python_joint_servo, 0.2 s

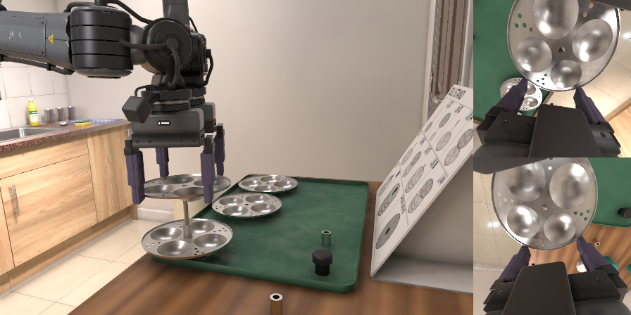R joints -22 0 9 109 -53 -87 -61, 277 -243 138, 0 -2 -100, 96 28 -1, 94. L joints 1 -2 -59 87 -10 -90 -4, 237 -100 135, -1 2 -100, -96 -29 0, 94. Torso joints 696. Base. Camera 547 -707 308, -33 92 -22, 94 33 -4
right.servo_j([-0.378, 0.006, 0.153, 1.909, -0.929, -1.512, -1.066])
right.gripper.move(0.094)
left.servo_j([0.025, -0.028, -1.028, 1.515, -0.172, -1.574, -0.077])
left.gripper.move(0.094)
torso.move(0.696)
base.move(0.000, 0.000, 0.000)

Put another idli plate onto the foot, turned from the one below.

right.servo_j([-0.384, 0.013, 0.126, 1.905, -0.919, -1.493, -1.050])
left.servo_j([0.019, -0.023, -1.021, 1.524, -0.179, -1.554, -0.086])
